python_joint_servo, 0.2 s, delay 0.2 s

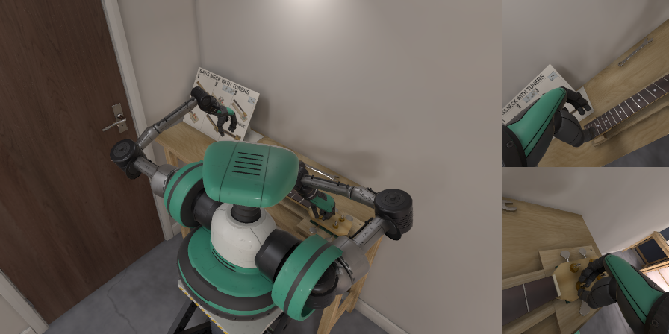R joints 107 14 -107 108 73 -103 143, 426 -16 921, -1 1 -100, 64 -77 -1, 9, tips 14 35 124, 24 60 125, 6 58 125, -10 43 56, -22 42 51. L joints 113 103 -85 114 88 -75 11, 417 463 1081, -1 0 -100, -100 1 1, 33, tips 15 -23 124, 23 -71 125, 6 -71 125, -10 -40 66, -21 -39 60. Torso joints 249. Base. Camera -370 -400 1890, 56 51 -65, 68 -73 0
right.servo_j([1.860, 0.243, -1.860, 1.889, 1.275, -1.794, 2.496])
right.gripper.move(0.009)
right.move_thumb(0.014, 0.035, 0.124)
right.move_index(0.024, 0.060, 0.125)
right.move_middle(0.006, 0.058, 0.125)
right.move_ring(-0.010, 0.043, 0.056)
right.move_little(-0.022, 0.042, 0.051)
left.servo_j([1.966, 1.795, -1.478, 1.988, 1.540, -1.302, 0.192])
left.gripper.move(0.033)
left.move_thumb(0.015, -0.023, 0.124)
left.move_index(0.023, -0.071, 0.125)
left.move_middle(0.006, -0.071, 0.125)
left.move_ring(-0.010, -0.040, 0.066)
left.move_little(-0.021, -0.039, 0.060)
torso.move(0.249)
base.move(0.000, 0.000, 0.000)

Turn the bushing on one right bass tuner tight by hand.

right.servo_j([1.889, 0.093, -1.914, 1.603, 1.633, -1.867, 2.911])
right.gripper.move(0.000)
right.move_thumb(0.020, 0.046, 0.121)
right.move_index(0.022, 0.052, 0.122)
right.move_middle(0.006, 0.051, 0.122)
right.move_ring(-0.010, 0.042, 0.056)
left.servo_j([1.966, 1.794, -1.477, 1.985, 1.542, -1.303, 0.191])
left.move_thumb(0.015, -0.022, 0.124)
left.move_index(0.024, -0.071, 0.125)
torso.move(0.248)
